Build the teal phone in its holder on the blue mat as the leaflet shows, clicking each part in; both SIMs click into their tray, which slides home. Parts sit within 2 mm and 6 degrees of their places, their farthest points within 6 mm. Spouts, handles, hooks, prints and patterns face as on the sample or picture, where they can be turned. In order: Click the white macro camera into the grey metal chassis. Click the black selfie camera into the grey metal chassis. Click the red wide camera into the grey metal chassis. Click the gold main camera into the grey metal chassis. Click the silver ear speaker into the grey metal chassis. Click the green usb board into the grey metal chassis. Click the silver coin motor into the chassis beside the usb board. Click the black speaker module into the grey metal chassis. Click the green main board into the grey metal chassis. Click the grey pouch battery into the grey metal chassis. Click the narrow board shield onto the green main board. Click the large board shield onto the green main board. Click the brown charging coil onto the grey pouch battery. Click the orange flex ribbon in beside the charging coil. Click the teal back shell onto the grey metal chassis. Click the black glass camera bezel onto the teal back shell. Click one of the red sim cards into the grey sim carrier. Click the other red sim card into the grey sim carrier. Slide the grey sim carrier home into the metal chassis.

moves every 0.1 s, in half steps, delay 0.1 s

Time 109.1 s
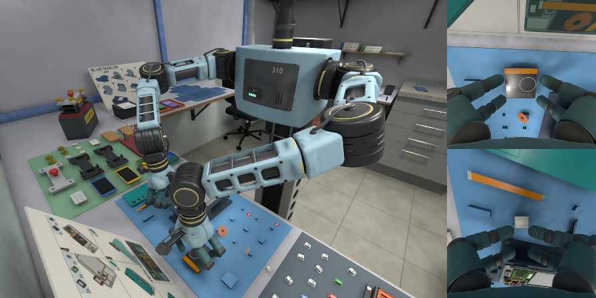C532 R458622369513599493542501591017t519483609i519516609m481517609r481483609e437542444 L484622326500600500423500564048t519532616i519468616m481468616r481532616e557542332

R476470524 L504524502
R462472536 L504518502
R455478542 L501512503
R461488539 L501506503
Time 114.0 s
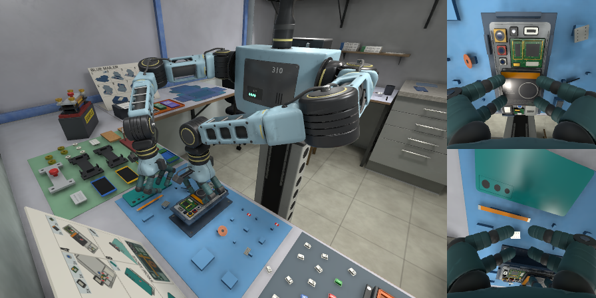C532 R448617377513599493542501591017t519483609i519516609m481517609r481483609e434540454 L484615369503600498425504566041t519527612i519470615m481470615r481527612e548536338

L504504502498500499500
L504508500
L502512501
L502518501
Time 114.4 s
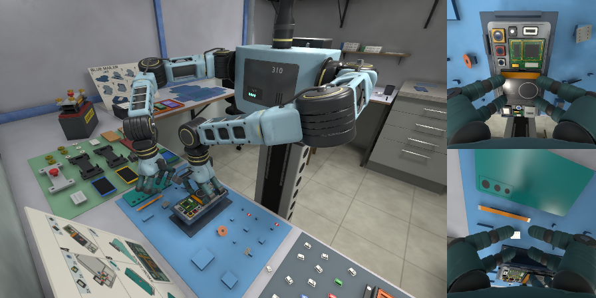C532 R448617377513599493542501591017t519483609i519516609m481517609r481483609e434540454 L484616369504600497425505566041t519527612i519470615m481470615r481527612e546536338

L502524501
L503528499
L503530499
L504530500
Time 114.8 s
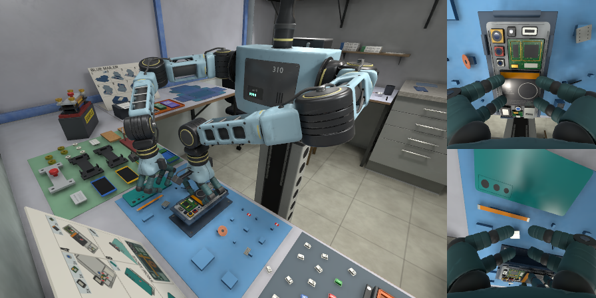C532 R449617377513599493542501591017t519483609i519516609m481517609r481483609e434540454 L484617370504600496425505566041t519526611i519469614m481469614r481526611e546536339

L504528500
L504520500
L504512500
L504504500
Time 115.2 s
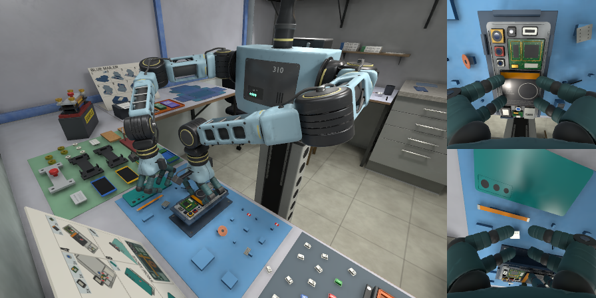C532 R448617377513599493542501591017t519483609i519516609m481517609r481483609e434540453 L484617370504600496425505566041t519527611i519470614m481470614r481527611e546537339

L503498499t500493497i500513495m500513495r500489495
Lt500498499i500505499m500505499r500496499
L503498499t500501501i500498502m500498502r500501501
Lt500502502i500494504m500494504r500502502
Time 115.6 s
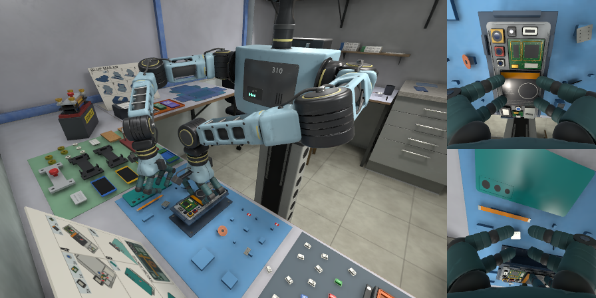C532 R448617377513599493542501591017t519483609i519516609m481517609r481483609e434540454 L484616369504600497425505566041t519527611i519470615m481470615r481527611e546536339

L504498500t500505504i500492506m500492506r500505504
Lt500504503
Li500494504m500494504r500503502
Li500495503m500494503
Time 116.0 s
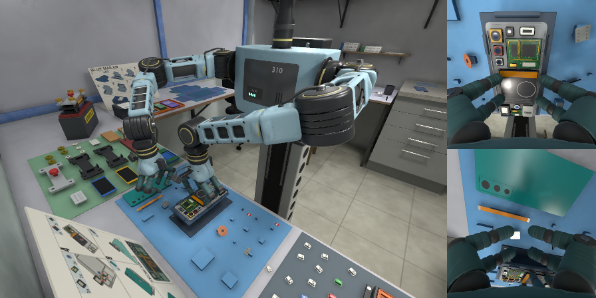C532 R448617377513599493542501591017t519483609i519516609m481517609r481483609e434540454 L484616370504600496425506566050t519531615i519465619m481466619r481531615e546536339

Li500495502m500493503
L503502499i500496502
L503498499m500494502
L503496499m500495501
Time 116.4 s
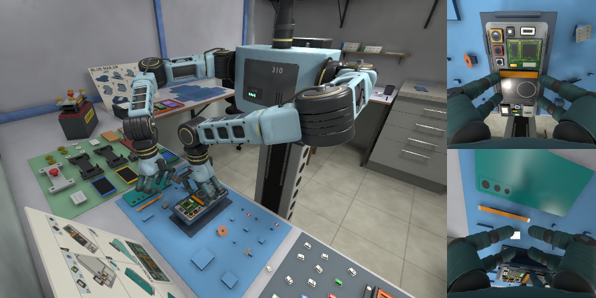C532 R448617377513599493542501591017t519483609i519516609m481517609r481483609e434540454 L484616370504600496425506566053t519531615i519462621m481462621r481531615e546536339

L504492500i500497501m500496501
L504486500
L504480500i500498500
L503480499t500503502i500503497m500504496r500503502
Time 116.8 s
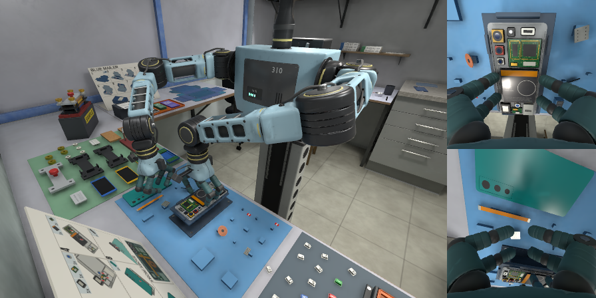C532 R448617377513599493542501591017t519483609i519516609m481517609r481483609e434540454 L484614369504600497425505566056t519531615i519459622m481458622r481531615e547535338

L502482501i500506495m500507495
Lm500507496
L502492501
hold
